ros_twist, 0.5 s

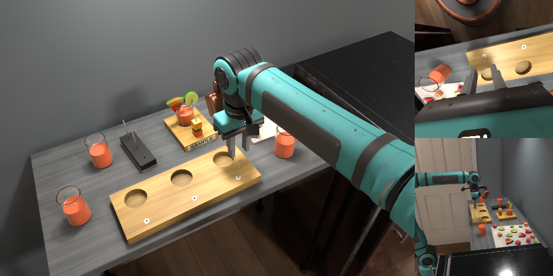R 453 116 1017, -3 -1 -100, -20 98 0, 30. Base. Camera -83 330 1625, 69 -18 -70, -29 -96 -5

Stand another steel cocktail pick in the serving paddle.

twist: {linear: {x: 0.122, y: 0.145, z: 0.016}, angular: {x: 0.01, y: -0.02, z: 0.00}}
gripper: {position: 0.030}
cmd_vel: {linear: {x: 0.000, y: 0.000}, angular: {z: 0.000}}
